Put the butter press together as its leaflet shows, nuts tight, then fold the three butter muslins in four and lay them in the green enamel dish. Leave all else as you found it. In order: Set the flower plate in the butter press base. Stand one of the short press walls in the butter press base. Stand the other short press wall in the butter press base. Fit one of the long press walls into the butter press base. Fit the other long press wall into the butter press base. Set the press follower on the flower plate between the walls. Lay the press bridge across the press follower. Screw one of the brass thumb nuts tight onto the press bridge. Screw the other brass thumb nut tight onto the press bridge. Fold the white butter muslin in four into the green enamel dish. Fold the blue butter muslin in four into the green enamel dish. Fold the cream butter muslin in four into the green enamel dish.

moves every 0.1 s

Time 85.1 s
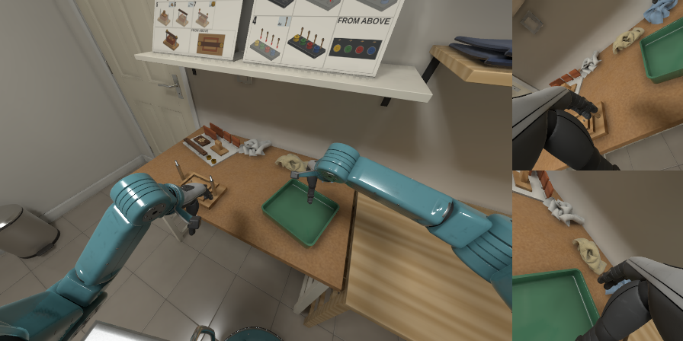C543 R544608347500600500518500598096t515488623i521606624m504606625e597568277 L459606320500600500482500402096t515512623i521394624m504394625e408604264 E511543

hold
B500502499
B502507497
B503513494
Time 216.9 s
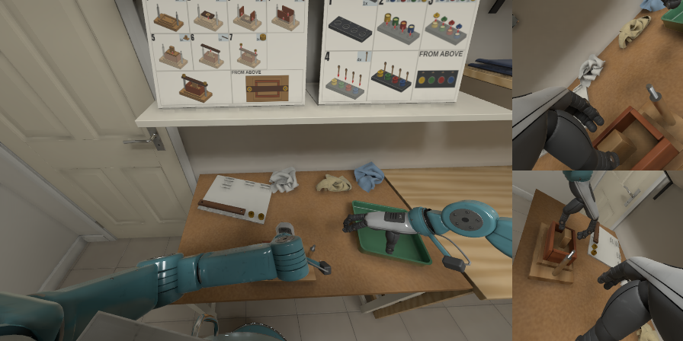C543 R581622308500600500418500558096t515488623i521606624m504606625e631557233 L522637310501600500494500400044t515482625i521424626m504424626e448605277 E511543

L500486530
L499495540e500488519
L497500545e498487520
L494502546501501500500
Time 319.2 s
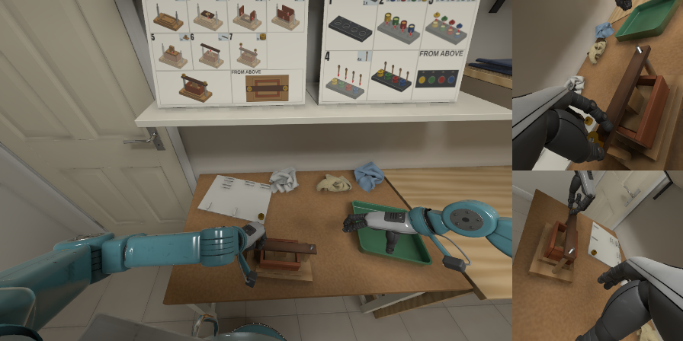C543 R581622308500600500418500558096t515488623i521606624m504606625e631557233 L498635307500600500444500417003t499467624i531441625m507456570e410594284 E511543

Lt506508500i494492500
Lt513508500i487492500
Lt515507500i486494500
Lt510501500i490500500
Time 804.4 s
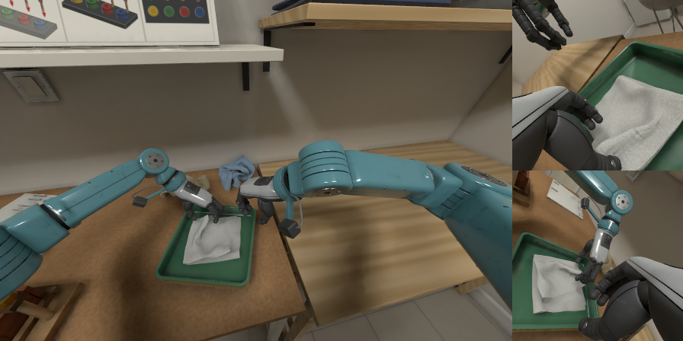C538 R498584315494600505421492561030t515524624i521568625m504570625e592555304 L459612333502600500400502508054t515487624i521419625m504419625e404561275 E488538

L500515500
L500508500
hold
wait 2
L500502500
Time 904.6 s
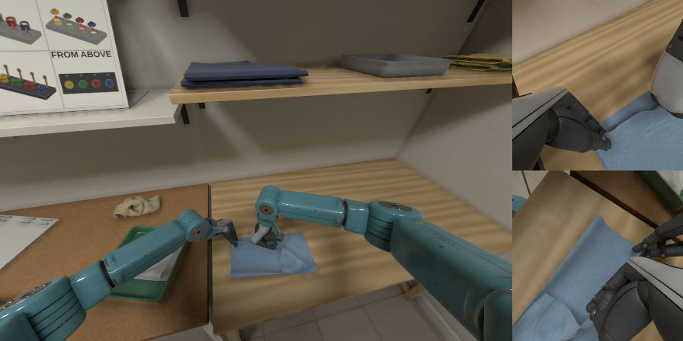C538 R515646327557582495418558507000t521544581i517548625m506543574e572579305 L480650334542587476494476403000t514460626i516447626m506455563e412589267 E488538

R505515499
R507510501
R507507501
R506505501
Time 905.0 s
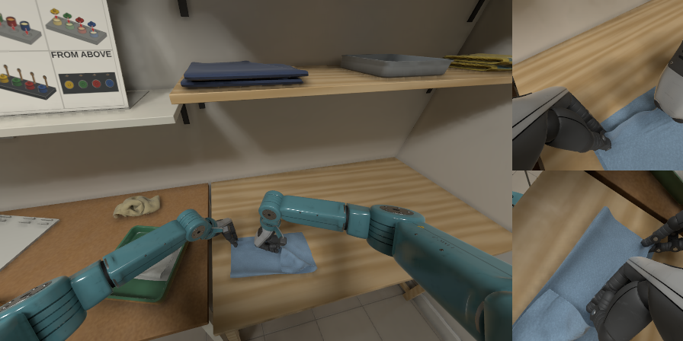C538 R517650327557582495418558507000t521544581i517548625m506543574e573581303 L480650334542587476494476403000t514460626i516447626m506455563e412589267 E488538

hold
R501500500
hold
hold
R502500500
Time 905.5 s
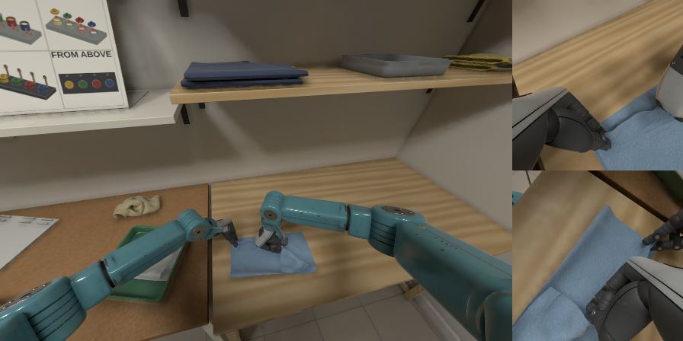C538 R518650327557582495418557507000t521544581i517548625m506543574e574581303 L480650334542587476494476403000t514460626i516447626m506455563e412589267 E488538

R504501501
R506501501
R507501501
R508502501
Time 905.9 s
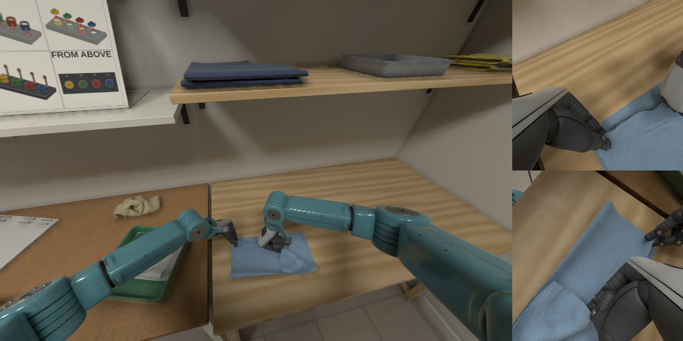C538 R521651327557582495418557507000t521544581i517548625m506543574e576581302 L480650334542587476494476403000t514460626i516447626m506455563e412589267 E488538

R510502501500501500500
R512501503
R513500504
R513499506
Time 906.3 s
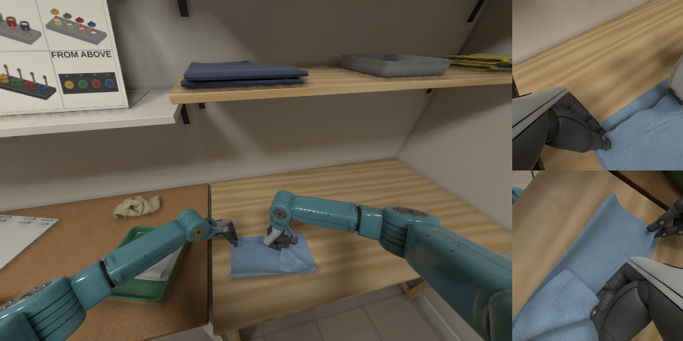C538 R526651329557582494418557508000t521544581i517548625m506543574e580581302 L480650334542587476494476403000t514460626i516447626m506455563e412589267 E488538

R513499508
R512499510
R512498510501500501500
R512498510e508493501
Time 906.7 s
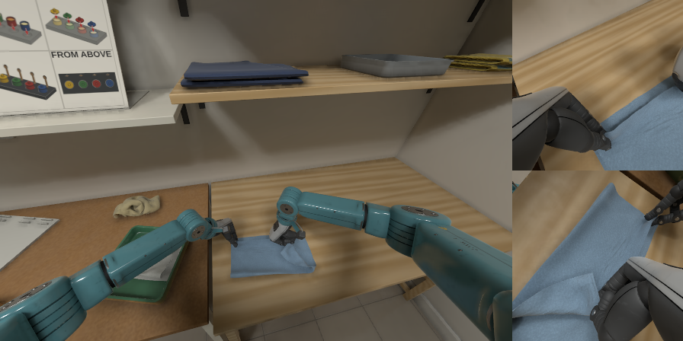C538 R531651333556582495418557508000t521544581i517548625m506543574e583579301 L480650334542587476494476403000t514460626i516447626m506455563e412589267 E488538

R511498510500500501500
R511498511500500502500
R511498511
R510498512500500501500
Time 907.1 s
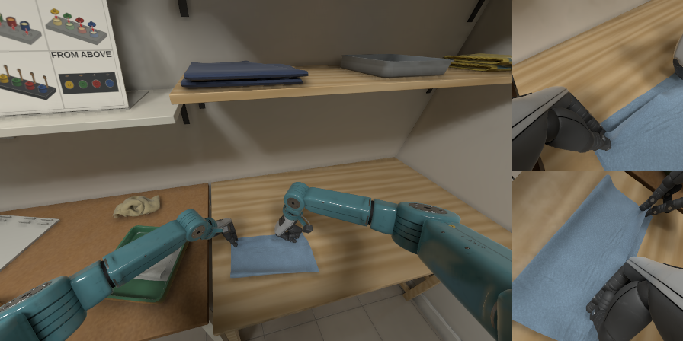C538 R536650337555584495417555508000t521544581i517548625m506543574e585577301 L480650334542587476494476403000t514460626i516447626m506455563e412589267 E488538

R510498512
R510499512
R510499512
R509498512
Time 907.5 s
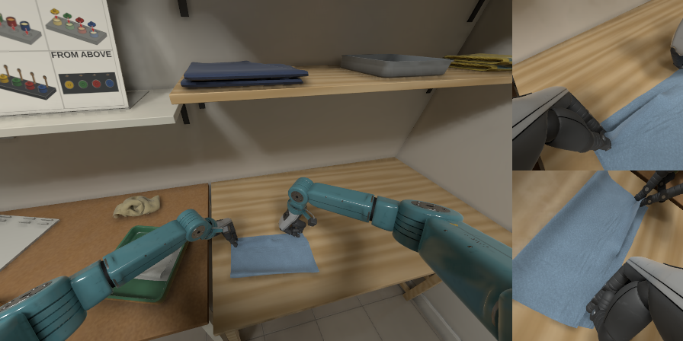C538 R540649342554584495417555508000t521544581i517548625m506543574e586576302 L480650334542587476494476403000t514460626i516447626m506455563e412589267 E488538

R509498513
R509498513501501501500
R509498512501503503500
R510498512500504503500
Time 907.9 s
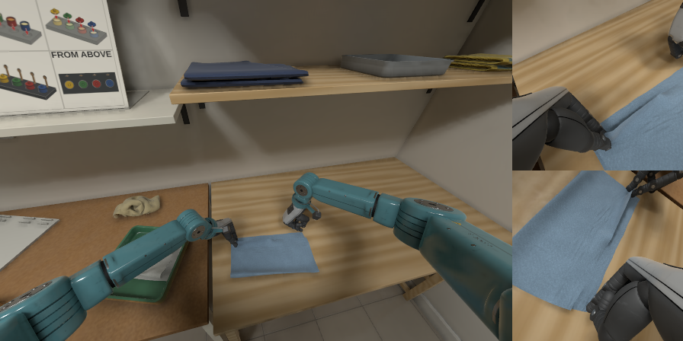C538 R544648348552585494415552511000t521544581i517548625m506543574e587575302 L480650334542587476494476403000t514460626i516447626m506455563e412589267 E488538

R510499512500504503500
R509498513501504504500
R510497512501504504500
R510497511501503503500
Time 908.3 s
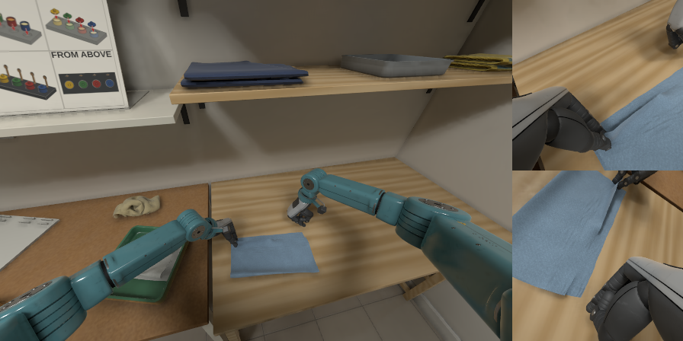C538 R548647353547588491414548516000t521544581i517548625m506543574e588574302 L480650334542587476494476403000t514460626i516447626m506455563e412589267 E488538

R509496510500502502500
R508496509
R506495508500501500500
R505495507
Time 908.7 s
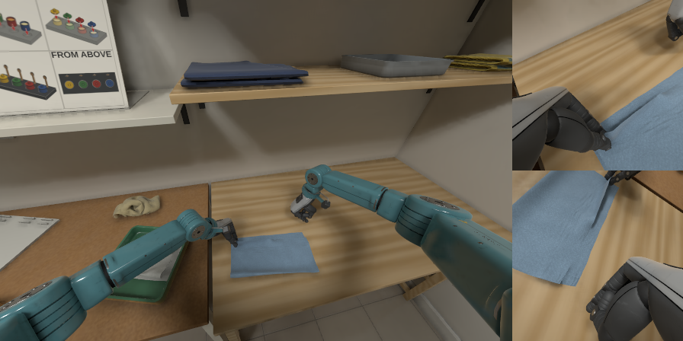C538 R551646357546588490413547518000t521544581i517548625m506543574e588573303 L480650334542587476494476403000t514460626i516447626m506455563e412589267 E488538

R504495506
R503496504
R502497502
R502499501
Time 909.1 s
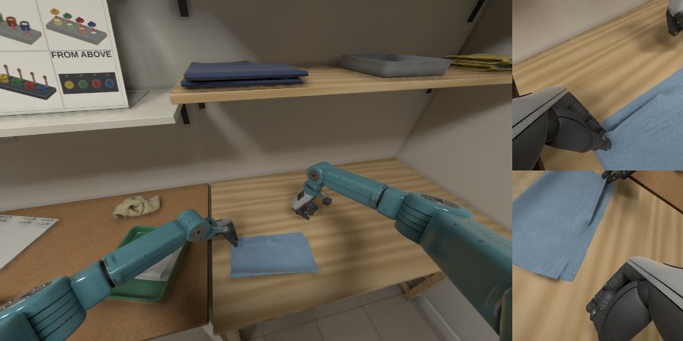C538 R552644358546588491413547518000t521544581i517548625m506543574e587572303 L480650334542587476494476403000t514460626i516447626m506455563e412589267 E488538

hold
hold
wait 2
L499499502
L497499505499501500500
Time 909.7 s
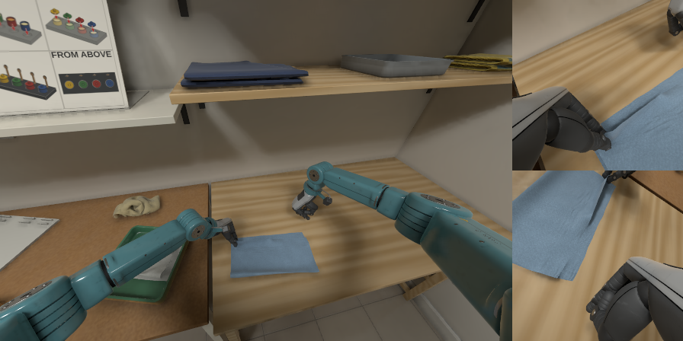C538 R552644358546588491413547518000t521544581i517548625m506543574e587572303 L479650335542587476494476403000t514460626i516447626m506455563e412588267 E488538

L497499506498502500500
L498500505
L499502504498501500500
L498503503498501500500
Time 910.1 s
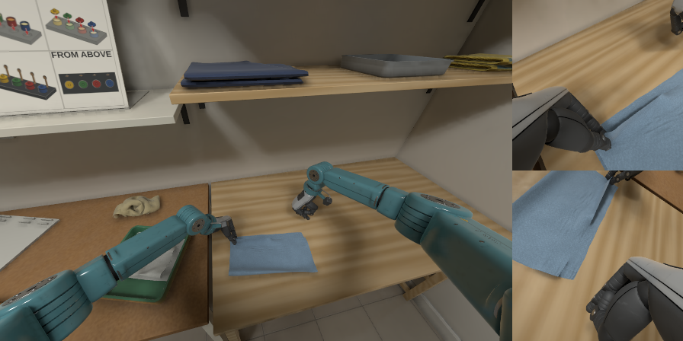C538 R552644358546588491413547518000t521544581i517548625m506543574e587572303 L478650337542587472492473404000t514460626i516447626m506455563e414587269 E488538

L499502502
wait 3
Lt504469486i506530485
Lt502487494i502511495m500501505
Lt501508498i500491499m500502508
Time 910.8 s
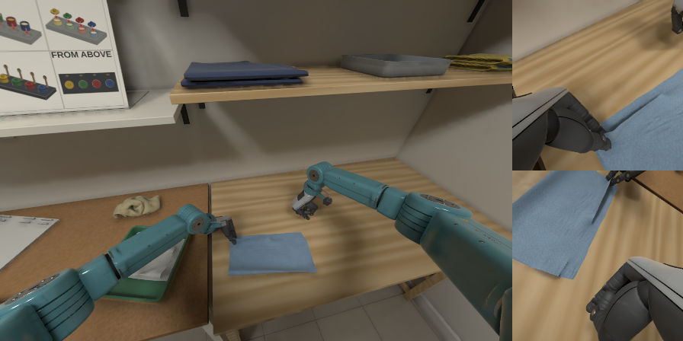C538 R552644358546588491413547518000t521544581i517548625m506543574e587572303 L478651337542586472491473404000t514460626i516447626m506455564e414587269 E488538

Lt501515499i499482500m500500507
Lt501518499i499480500m500500503
Lt500513500i499489500m500500502
Lt500505500m500500502
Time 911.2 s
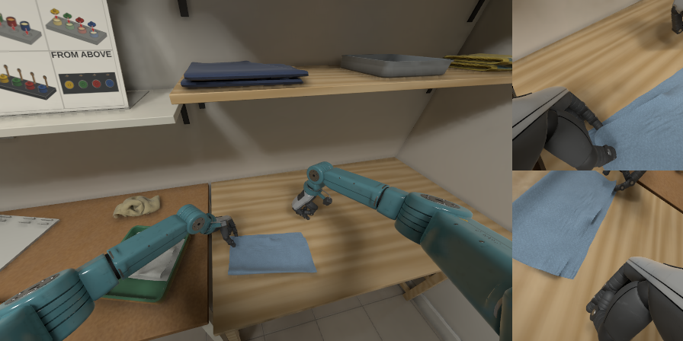C538 R552644358546588491413547518000t521544581i517548625m506543574e587572303 L478651337542586472491473404019t515476624i515428626m506456571e414587269 E488538

Li500502500m500500502
Lt500499500m500500502
Lm500500502
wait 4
R499498498500499501500 L499499501
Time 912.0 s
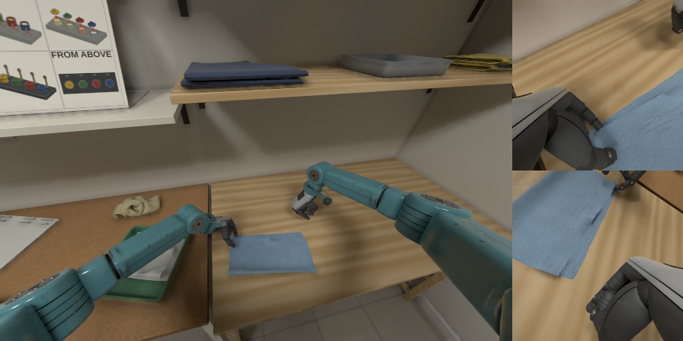C538 R552644358546588491413547518000t521544581i517548625m506543574e587572303 L478651337542586472491473404018t515476624i516430626m506456574e414587269 E488538

R498494495501498503500 L498497502500500501500e498494503
R497490490501497506500 L496493503501501502500
R496487485501495509500 L496490503501501502500
R496486483502494510500 L497487502502503503500
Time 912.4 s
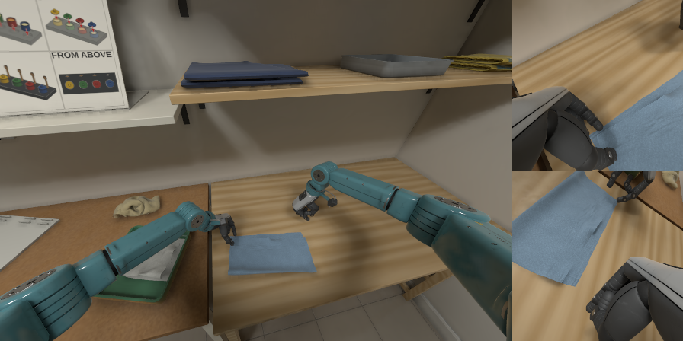C538 R551641354539592494409539514000t521544581i517548625m506543574e594572300 L477648338539588472491473404018t515476624i516430626m506456574e413585271 E488538

R495487482501495509500 L499485501504506504500
R494488482500496508500 L501484500506508505500
R494489481500496507500 L502484500506509506500
R494490482501495508500 L504482500506509506500
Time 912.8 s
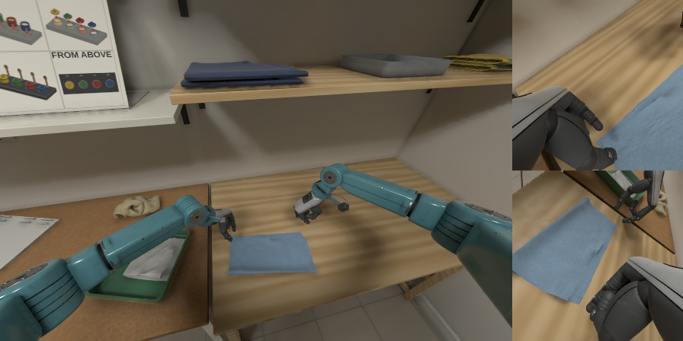C538 R548635347528596498404528508000t521544581i517548625m506543574e602571295 L477642339530592475483480404018t515476624i516430626m506456574e411582272 E488538

R495492482500495508500 L506481500506509506500
R495494484500496506500 L506483500505509505500
R496495488500498505500 L505487500504507503500
R497497492500499503500 L503491500503504502500
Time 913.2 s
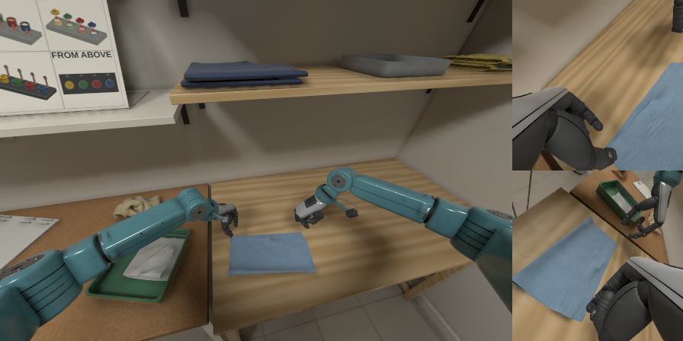C538 R545633340519598500402519503000t521544581i517548625m506543574e607570291 L479635339521596479472486405018t515476624i516430626m506456574e410578274 E488538

hold
hold
hold
Lt500501500i500498500m500500501
Lt500508502i500489502m499499511
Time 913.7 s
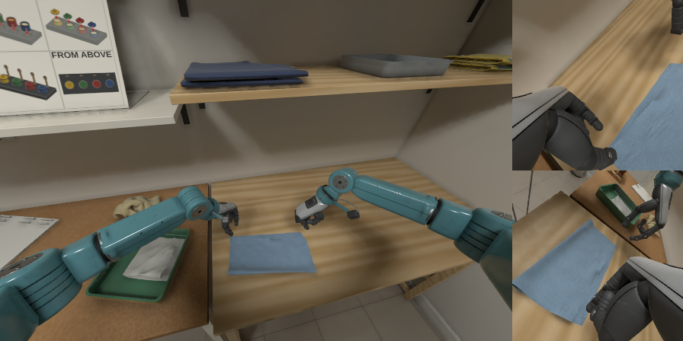C538 R545632339518598500402518502000t521544581i517548625m506543574e608570290 L479634339520596480471486405018t515476624i516430626m506456574e410578274 E488538

Lt500521502i502477502m498491532
Lt500527500i504472499m497462547
Lt500527497i502477496m498441538
Li504487497m500448518
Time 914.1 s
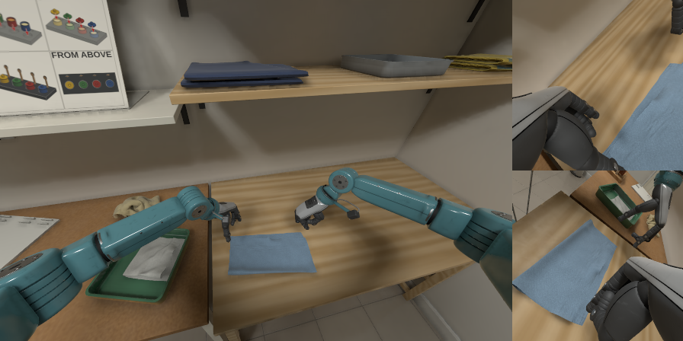C538 R545632339518598500402518502000t521544581i517548625m506543574e608570290 L479634339520596480471486405075t515503625i518403627m503424623e410578274 E488538

hold
Lm501489499
hold
hold
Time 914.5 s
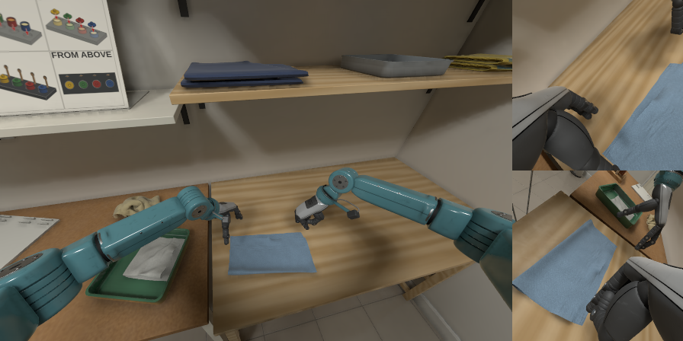C538 R545632339518598500402518502000t521544581i517548625m506543574e608570290 L479634339520596480471486405096t515512623i521396625m504394625e410578274 E488538

Rt500500507i499509502m500500504 Lt500501500
Rt498492529i499526504m499504521
Rt496468542i500546502m498527543
Rt495449534i502546499m498552544
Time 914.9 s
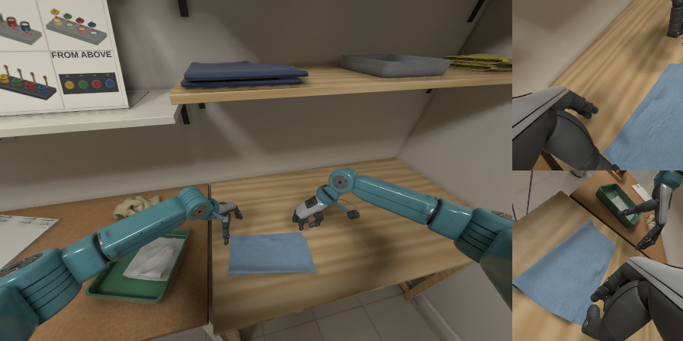C538 R545632339518598500402518502025t518528617i516579629m504556609e608570290 L479634339520596480471486405096t515512623i521396625m504393625e410578274 E488538

Rt497455515i504531497m499552527
Rt499472500i502514497
Rt500488498i503511497m500516500
Rm500510500
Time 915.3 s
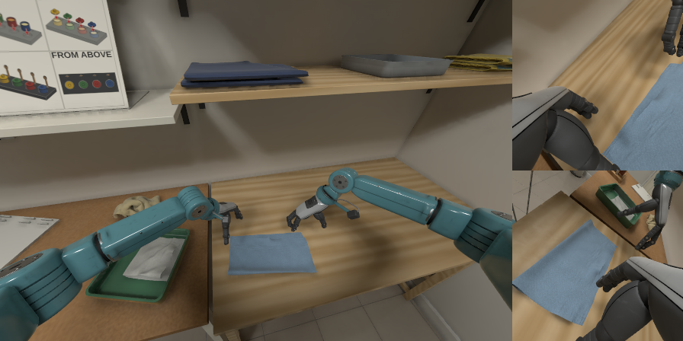C538 R545632339518598500402518502096t516489623i520601626m504602625e608570290 L479634339520596480471486405096t515512623i521396625m504393625e410578274 E488538

hold
Rm500503500
hold
R500500499t499509501i500494501m500494500 L501500501500501500500t500493502i500505501m500506500
R499500498t499511501i500488501m500489500 L502500501500502500500t500487502i500511501m500511500
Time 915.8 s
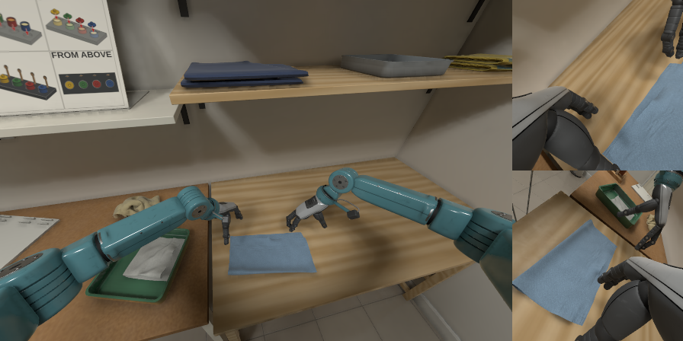C538 R545632339518598500402518502096t515490624i521604625m504605625e608570290 L479634339520596480471486405096t515511623i521398625m504395625e410578274 E488538

R498500496500499501500t500512501i500488501m500488500e502497500 L503500500501504501500t500487501i500510500m500512500
R497501495t500512500i500492499m500488500 L504499500501505501500t500490500i500506499m500512500
R497500493500499501500t500512500i500492499m500488500 L505499500502507500500i500507499m500512500
R496500492t500512500i500490500m500488500 L506500500502508500500i500510500m500512500
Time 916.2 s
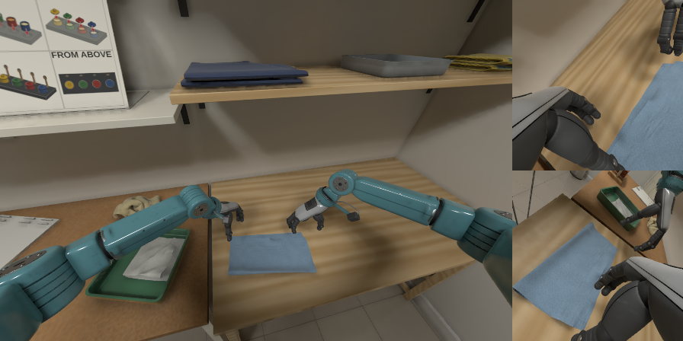C538 R544632337517599500401517501068t515506625i521590626m504589625e609569290 L481634339517596480464488408071t515496626i521409626m505410625e411577275 E488538

R495500490500500502500t500512500i500489500m500488500 L506500500502509501500t500498498i500511500m500512500
R493501489t500511500i500488500m500488500 L508499500502510501500t500492499i500511500m500512500
R493501489500499502500t500509500i500489500m500488500 L509500500503512501500t500489500i500511500m500512500
R492501489500499502500t500508500m500495500 L510500500503512501500t500489500i500511500m500505500
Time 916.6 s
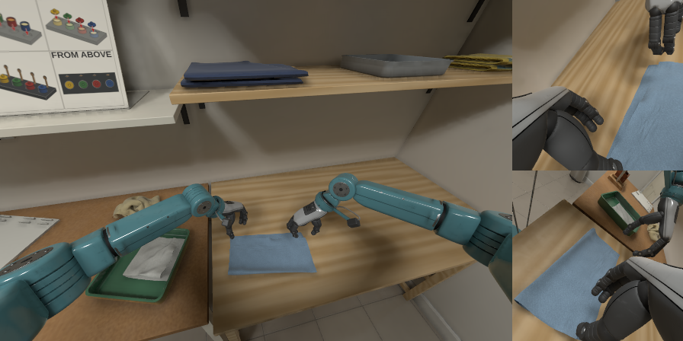C538 R541633333514599501401514500040t515519625i521575626m504574625e610570288 L484634339513597481450490414050t515490624i521424626m505426625e414577276 E488538

R491501488499499502500t500502500i500494500m500495500 L510500500503512501500t500489500i500506500m500505500
R491501488499499502500t500503500i500496500 L510500500503513502500t500489500i500504500
R491501489500499503500t501505499i500495499m500497499 L510500499503513502500t500498499i500504499
R491501490t500502500i500499500m500499500 L510500499503512501500t501490498i500509498m500506499
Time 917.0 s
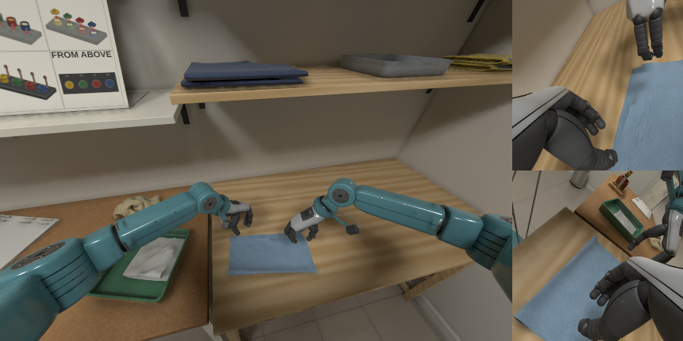C538 R537633328511599500401511499030t515524624i521569625m504569625e611570287 L488634339507598484435492424032t515478624i521431626m505430625e417576278 E488538

R490502491500499502500 L511500499503512501500t500497500i501500500m500501500e508496505
R489502492500499502500 L511500500503513501500t500493499i500503499m500502499e509495505
R489502492500499502500 L511500499503513500500t500501501i500495501m499498500
R489501492499499503500 L511500498503512500500
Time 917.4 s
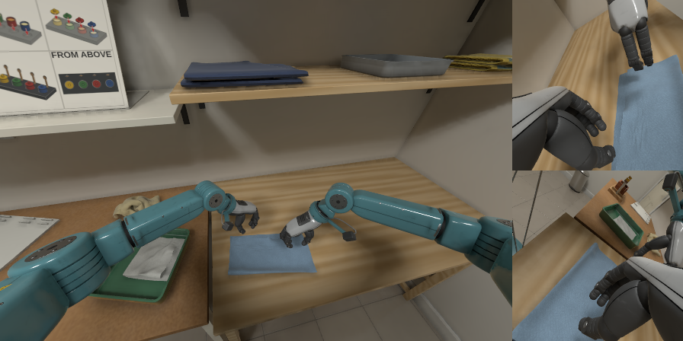C538 R533634324508600500400508498029t515525625i521569626m504569625e610572287 L492634339504599487422495437024t515473623i521435625m504433625e421575280 E488538

R488502492 L512501498503512500500
R488502492500500502500 L513502498503513500500i500499500
R488503492500500503500 L512503498503513499500
R488503492500499503500 L513503498503512499500
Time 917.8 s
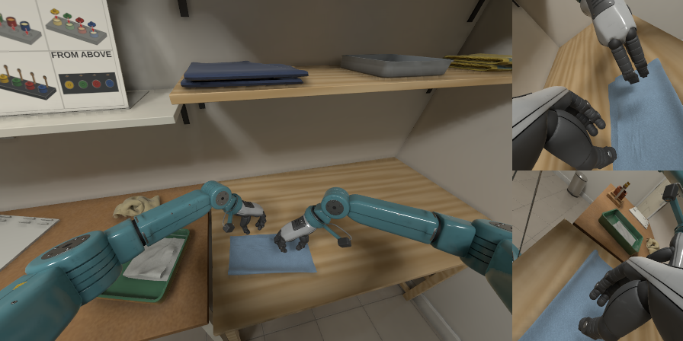C538 R527635320505600500400505497029t515525625i521569626m504569625e609574287 L497634338502600491412498453029t515475624i521431625m504431625e426576281 E488538

R487503493500499502500 L513503498503512500500
R486504493500499502500 L513504498503513500500
R487504493500499503500 L513505498503513499500
R487505494500499503500 L513506497503512499500
